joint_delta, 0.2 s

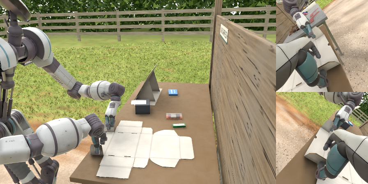R joints 56 54 -63 112 87 -53 -48, 521 -119 43, 0 7 -100, 2 100 7, 28, tips 24 24 133, 24 92 135, 9 54 93. L joints 33 34 -27 110 73 -81 -54, 529 110 42, 0 -7 -100, 1 100 -7, 29, tips 25 -24 133, 24 -92 135, 9 -55 93. Torso joints 518. Base. Camera 864 -1166 758, -11 93 -34, 99 11 -3

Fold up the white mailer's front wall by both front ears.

R504498499491513485481500t500500500i500500500m500500500 L492499500511488508519499t499500500i500500500m500500500 B500500500
